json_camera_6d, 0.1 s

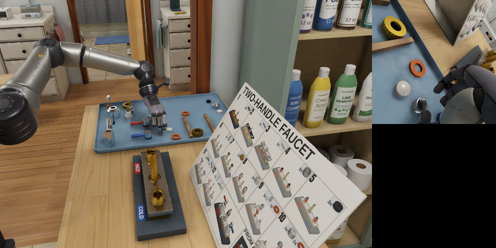R -90 12 1035, 2 86 50, 42 45 -79, 18, tips 14 18 90, 14 61 91, 5 36 62, -9 34 55. Base. Camera 1438, -1 -86 -50
{"arm": {"position": [-0.090, 0.012, 1.035], "rotation": [0.908, -0.222, 0.354, 0.418, 0.451, -0.788], "gripper": 0.018, "thumb": [0.014, 0.018, 0.090], "index": [0.014, 0.061, 0.091], "middle": [0.005, 0.036, 0.062], "ring": [-0.009, 0.034, 0.055]}, "base": [0.000, 0.000, 0.000]}

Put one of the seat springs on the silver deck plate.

{"arm": {"position": [-0.090, 0.020, 1.039], "rotation": [0.905, -0.225, 0.362, 0.426, 0.449, -0.785], "gripper": 0.018, "thumb": [0.014, 0.018, 0.089], "index": [0.014, 0.061, 0.091], "middle": [0.005, 0.036, 0.063], "ring": [-0.008, 0.033, 0.055]}, "base": [0.000, 0.000, 0.000]}
